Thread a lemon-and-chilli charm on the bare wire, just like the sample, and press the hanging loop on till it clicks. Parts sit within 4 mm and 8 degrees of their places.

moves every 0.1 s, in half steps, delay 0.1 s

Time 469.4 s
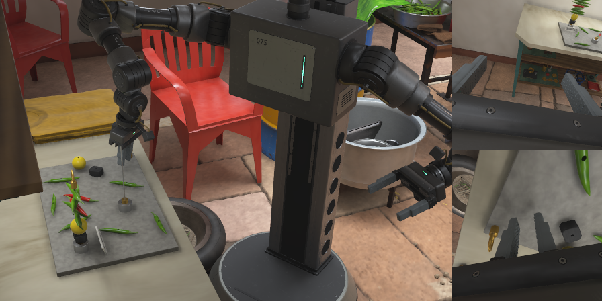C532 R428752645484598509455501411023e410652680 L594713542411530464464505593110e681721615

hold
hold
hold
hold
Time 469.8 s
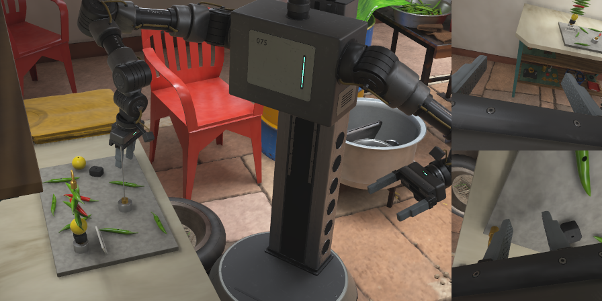C532 R428752645484598509455501411044e410652680 L594713542411530464464505593110e681721615

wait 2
R501480498
R502460496
R504454497
R503464499
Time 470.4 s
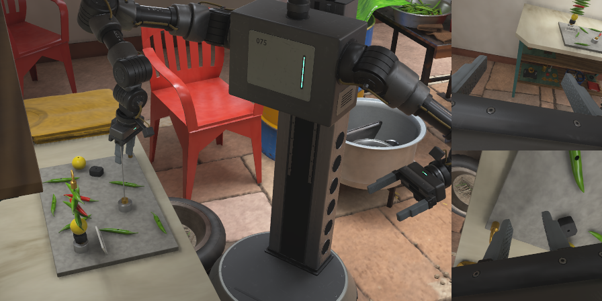C532 R428747644484598509455501411044e411649681 L593713542411530464464505593110e681721615

R501480498
R500494500
hold
hold
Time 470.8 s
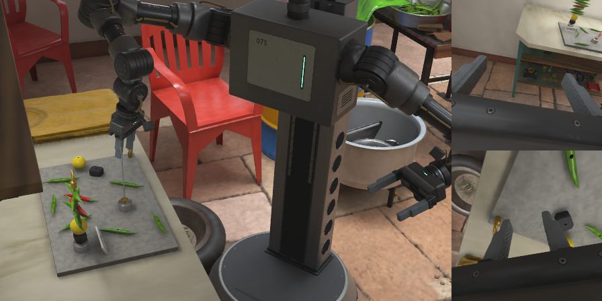C532 R429744644484598509455501411044e411646682 L593713542411530464464505593110e681721615

hold
R500498500497506496508
R498498499496514491500
R495500497491522487500
R493502496488528483500
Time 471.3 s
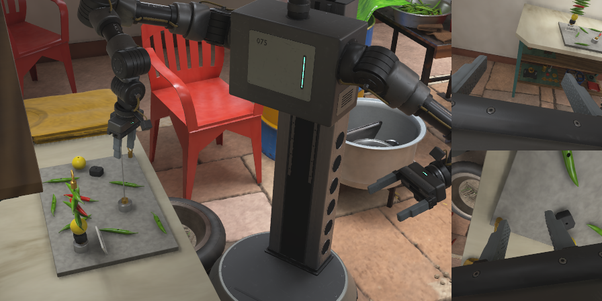C532 R429744644489599508450501414052e410647684 L594713542411530464464505593110e681721615

R490504497487530482500
R491504496486532484500
R489506495486532484500
R487506494484532483500e486518555
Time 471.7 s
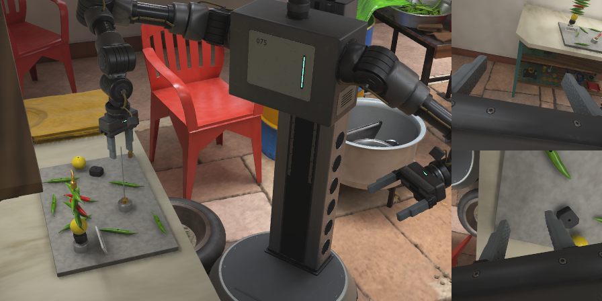C532 R427744643501600500432501426052e407650694 L593713542411530464464505593110e681721615

R485506495483532485500
R485504495482532487500
R486506493481532488500
R484504492479532487500
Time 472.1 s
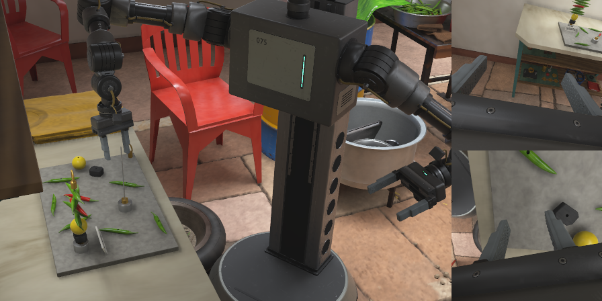C532 R424745642510599487418501443052e404654705 L593713542411530464464505593110e681720615

R484504492479532489500
R481504493479532492500
R481504493479532492500
R481502493479532492500
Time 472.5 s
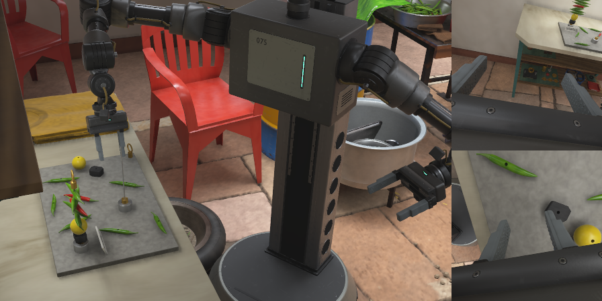C532 R420746640512595470407500464052e403660717 L593713542411530464464505593110e681720615

R481502493479534494500
R481502493478532495500
R479502492477532497500
R479500492476532499500
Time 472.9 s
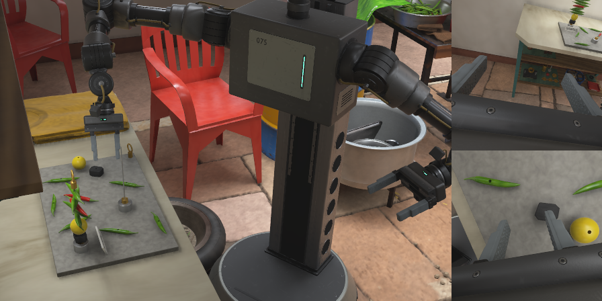C532 R417747639508589456401501483052e403665727 L593713542411530464464505593110e681720615

R480500495478532500500
R482502495478532500500
R485502495479528501500
R488502496483524503500
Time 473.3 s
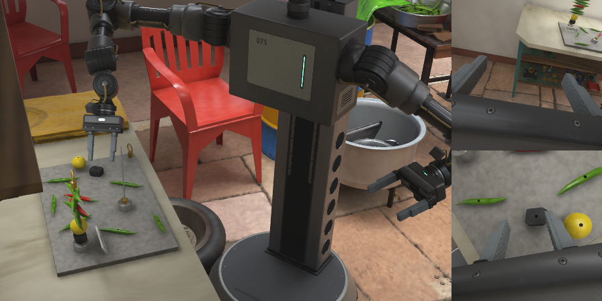C532 R413747637495580440400500509052e405670735 L594713542411530464464505593110e681720615

R493500496487518503500
R496500498490514502500
hold
hold
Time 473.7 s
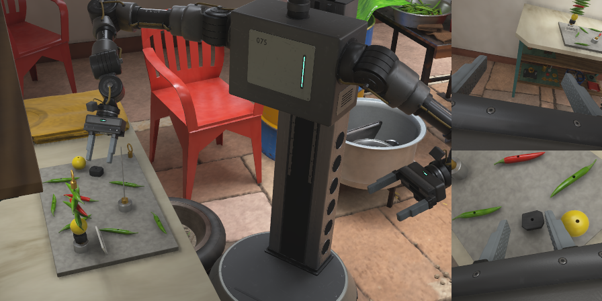C532 R411747636487575435402500520052e405672739 L593713542411530464464505593110e681720615

hold
R493514496500504500500
R488526492500506500500e496504480
R488534489500506500500e493506479
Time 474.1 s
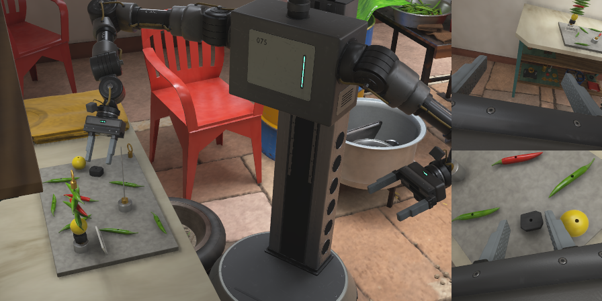C532 R410749636485575435403500523052e405673738 L594713542411530464464505593110e681720615

R492530489500504500494
R496526491
R498516495
R499508497
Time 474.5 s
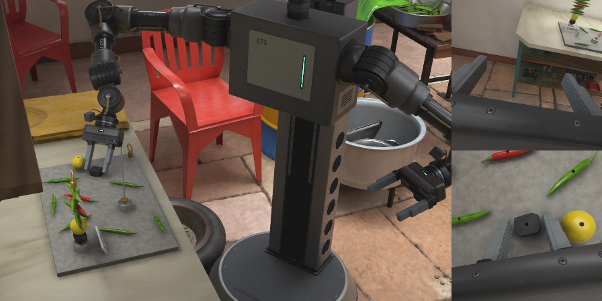C532 R409755634484575436403500525046e404675734 L593713542411530464464505593110e681721615

hold
hold
R500498500500500500485
hold
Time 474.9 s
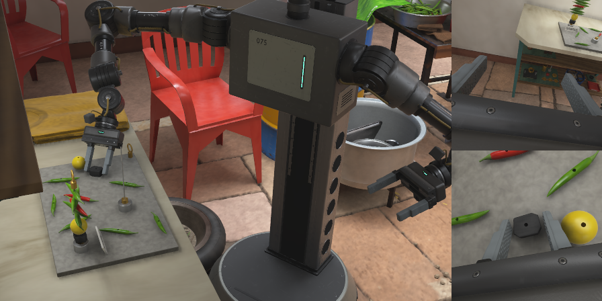C532 R409756634484575435403500525046e404675733 L593713542411530464464505593110e681721615

hold
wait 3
R504476496
R513450488
R527426478
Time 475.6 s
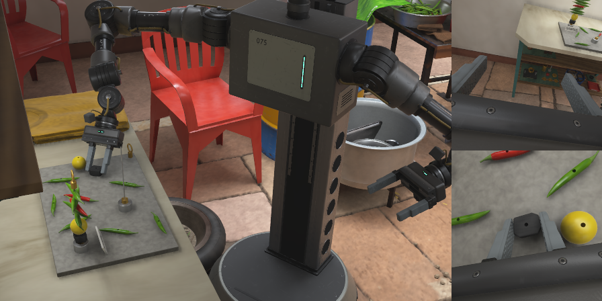C532 R409754633484575435403500525037e404675734 L593713542411530464464505593110e681721615

R540414464
R548410453e492442436
R554410446500502500500
R557412444500504500500
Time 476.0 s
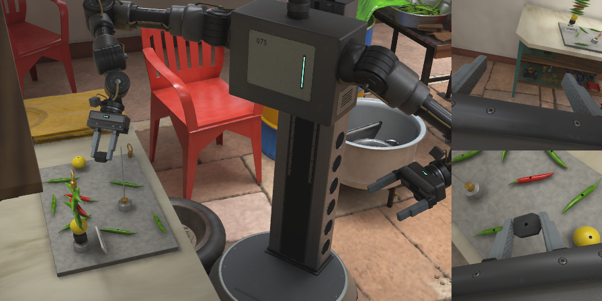C532 R416738627484574435403500525037e403667727 L593713542411530464464505593110e681721615

R558414442500504500500
R561418441502508501500
R562422444502512501500
R560428447500516500500e547398385
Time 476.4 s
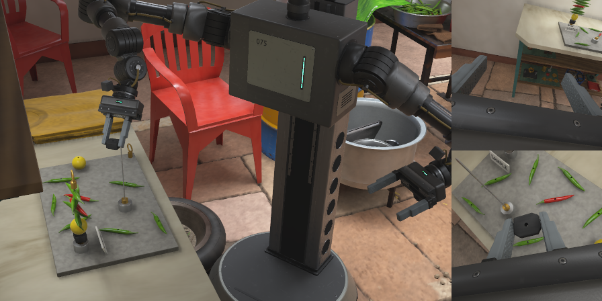C532 R428720615481574436404500528037e405651708 L593713542411530464464505593110e681721615

R553436453500518500500e555406395
R543448459500520500500
R533462465500520500500
R519476471500516500500
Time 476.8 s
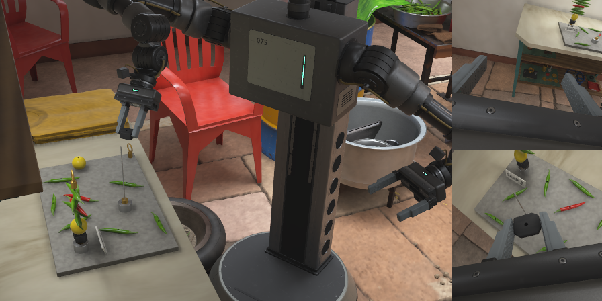C532 R439707605473574439408500540037e415633686 L594713542411530464464505593110e681720615

R509488478500512500500
R503496490
R501498498500502500500
R499500502
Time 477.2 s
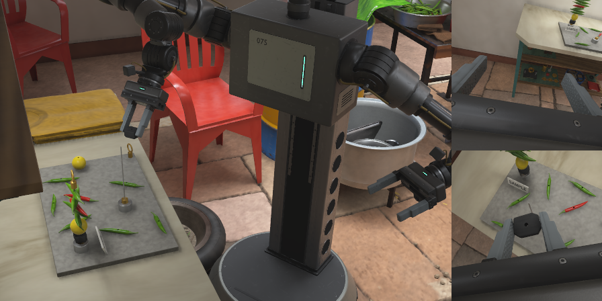C532 R441703601468574441412500548037e421628677 L594713542411530464464505593110e681720615

hold
hold
R495500493
R489500486
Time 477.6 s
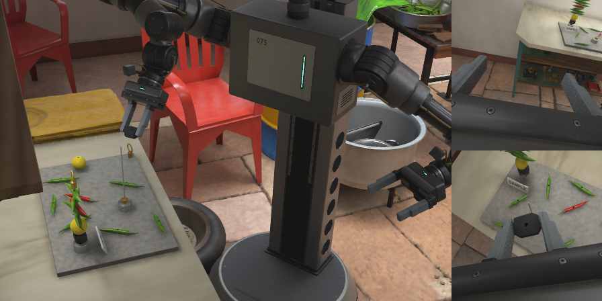C532 R441703601468574441412500548037e421628677 L594713542411530464464505593110e681720615

R484502478
R480504472
R480504472
R481504475
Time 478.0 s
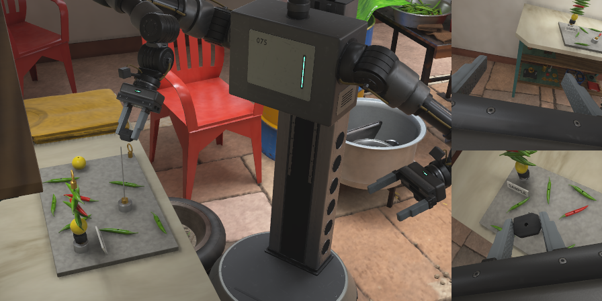C532 R438704597468574441412500548037e420630677 L594713542411530464464505593110e681720615

R486504479
R491506487
R496506494
R498508499
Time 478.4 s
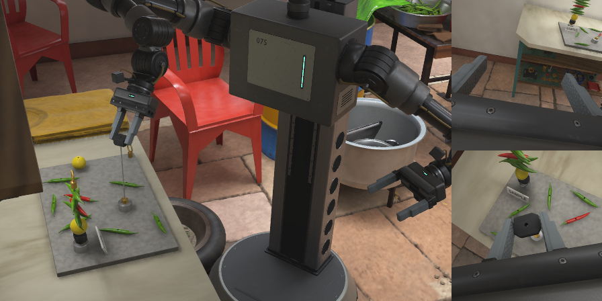C532 R435705592468574441412500548037e419632675 L593713542411530464464505593110e681720615

R500508500
R500510500
R500508500
R499508502
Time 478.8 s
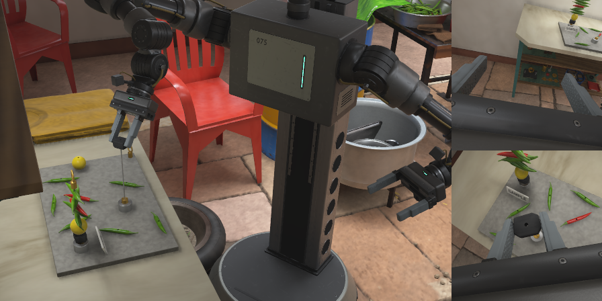C532 R435706592468574441412500548037e419634675 L594713542411530464464505593110e681720615

hold
hold
hold
R500514500500502500500e504502493
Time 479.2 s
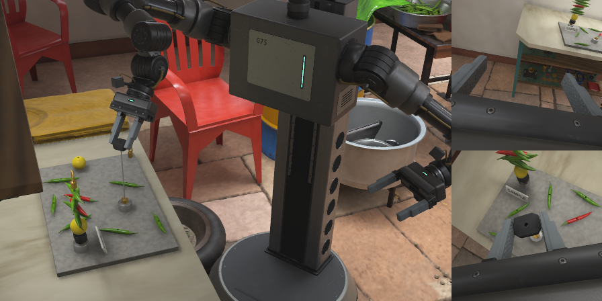C532 R435708592468574441412500548037e419634675 L593713542411530464464505593110e681720615

R500528500500504500500e505508485
R500540500500512500500
R500544500500522500500
R500552500500532500500
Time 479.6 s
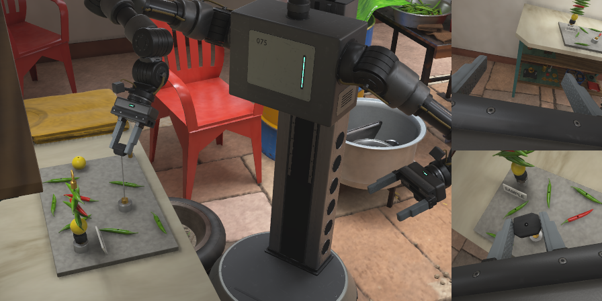C532 R435711592467574442413500550037e420636672 L594713542411530464464505593110e681721615

R499558502500536500500
R500562500500538500500e559508418
R499564502500538500500e568504418
R499560502499538502500e571506421
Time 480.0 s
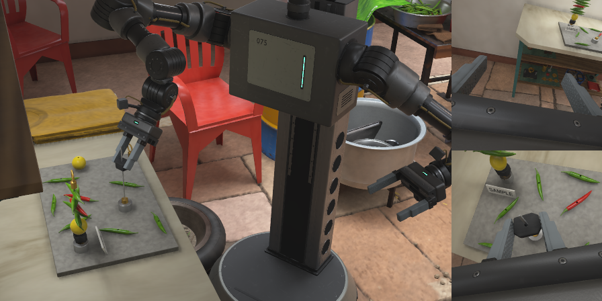C532 R435722593455575451426500568037e428639657 L594713542411530464464505593110e681721615

R498560504502538501500e565522428
R498558504502538501500e556534437
R498556504500536500500e552536446
R501550503500530500500e549528455
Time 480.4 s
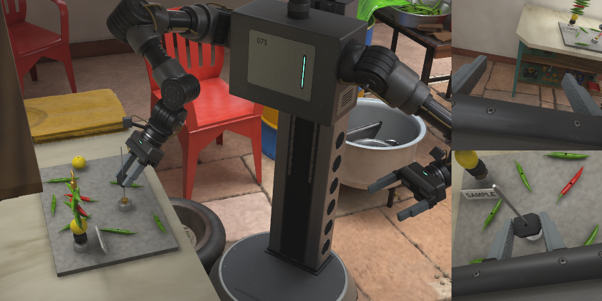C532 R434737593442574467450500586037e441643643 L594713542411530464464505593110e681720615

R502540501500522500500e536522469
R502532501500512500500
R499528502500504500513
hold
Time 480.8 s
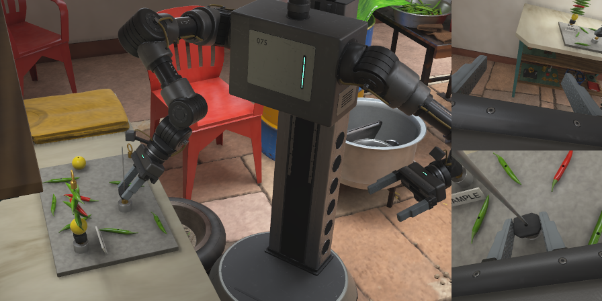C532 R434745593437574477465500594037e448649635 L594713542411530464464505593110e681720615

R500506500
hold
hold
hold
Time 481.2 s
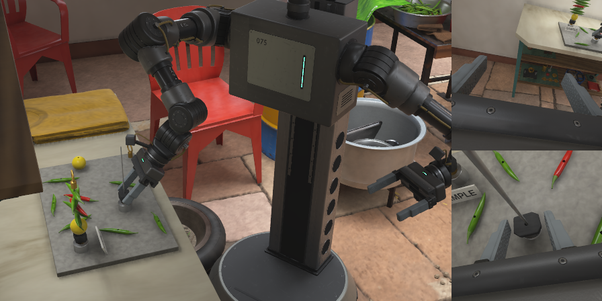C532 R434748593437574477465500594050e448651635 L594713542411530464464505593110e681721615

hold
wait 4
R513484509
R526468520500498500500
R526456538e521442506
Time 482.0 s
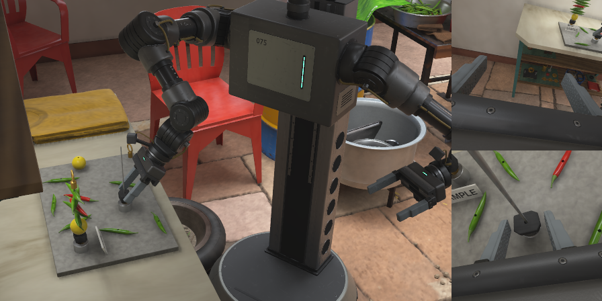C532 R435747594437574477465500594050e449650635 L593713542411530464464505593110e681721615

R513454554500498500513e518432513
R489456571499498502500
R466464581499498502500
R442476585
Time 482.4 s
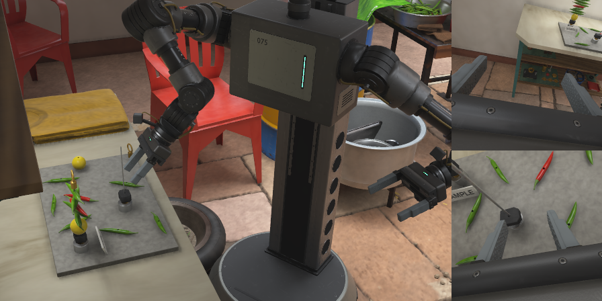C532 R437736606437573474463500593063e451638638 L594713542411530464464505593110e681720615

R430484581
R426492577502500501500e430486568
R423496573501498503500e429492574
R421502572e425502583
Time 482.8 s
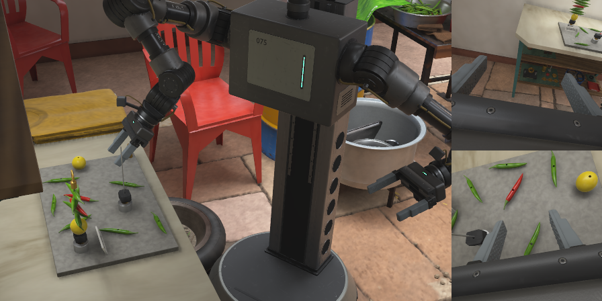C532 R423734622437573474462500592063e437633650 L593713542411530464464505593110e681721615

R419506571499500502500e423510591
R422516570499498502500e421524599
R426524568498496504500e414550613
R438534556e418570613
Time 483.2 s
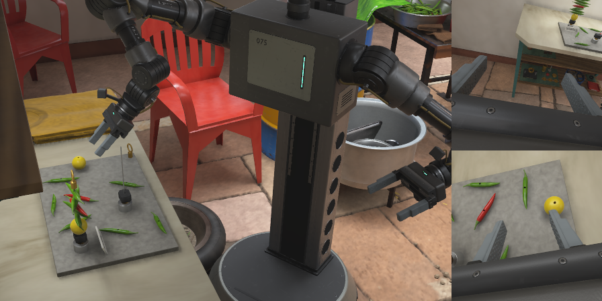C532 R407736636436572473460500592063e421635669 L594713542411530464464505593110e681721615

R448536541499498502500e437572603
R461534523499498502500e459562573
R478528509e475550546
R490516502
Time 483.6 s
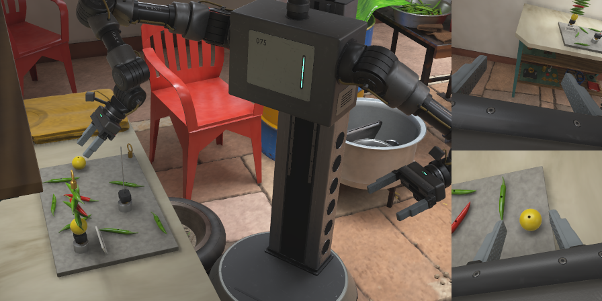C532 R398743644436571471459500591063e408649690 L593713542411530464464505593110e681721615

hold
hold
hold
R500500500499500502500
R498502499
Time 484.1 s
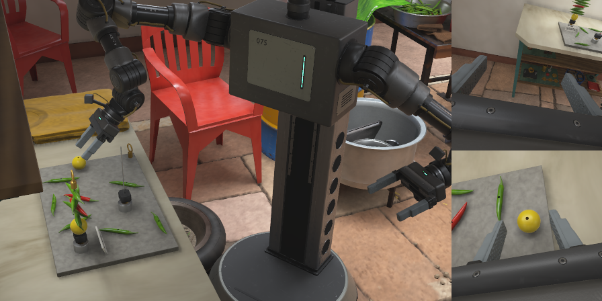C532 R397744644436571471459500591063e406652692 L594713542411530464464505593110e681721615

R495516497e493524510
R489528495e487544521
R485538495e488548523
R485540495500498500486e489548526
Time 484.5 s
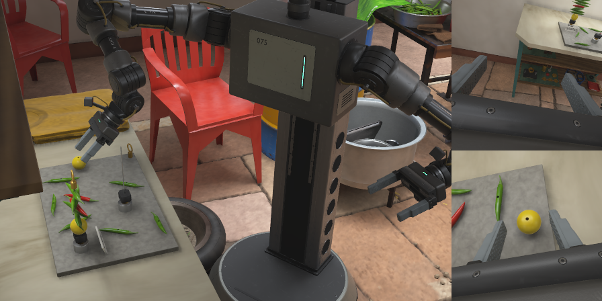C532 R396747643435571471459500591063e405657694 L594713542411530464464505593110e681720615

R488532496e491538522
R493518496e494528517
R496508498e496514509
Re497506505
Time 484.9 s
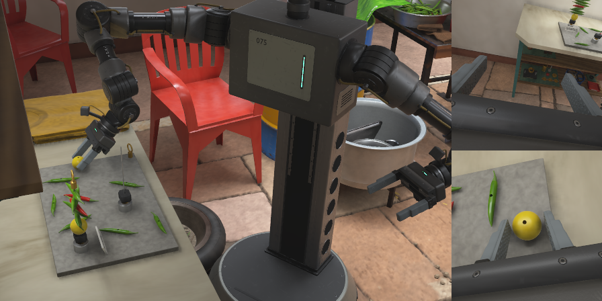C532 R393754642436571471458500591049e404665697 L593713542411530464464505593110e681721615

hold
R502500501500500500486
hold
R501500498
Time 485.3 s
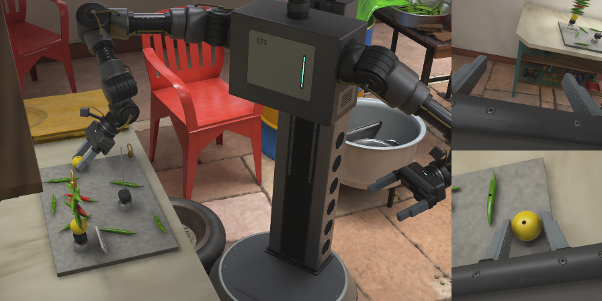C532 R393754642436571471458500591040e404665698 L593713542411530464464505593110e681720615

hold
R500500500
hold
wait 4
R507478495500494500500
